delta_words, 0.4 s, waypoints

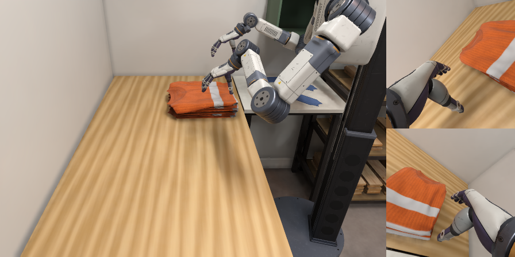R 169 524 1595, -10 99 -2, -99 -10 6, 96, tips 15 -12 123, 21 106 124, 4 106 125, -13 107 122, -28 103 103. L 115 557 1231, -4 100 2, 96 4 -27, 96, tips 15 12 123, 21 -106 124, 4 -106 125, -13 -107 122, -27 -101 104. Base. Camera 1570, 0 52 85, 100 -1 0

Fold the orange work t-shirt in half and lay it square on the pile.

R left 16 up 17 away 1 tipaway 1 cw 3 tipright 3t500500501i500500501m500500500r500500500l500501500 L left 30 near 45 tipnear 1 ccw 2 tipright 2t500500500i500500500m500500500r500500500l499497498 B500500500
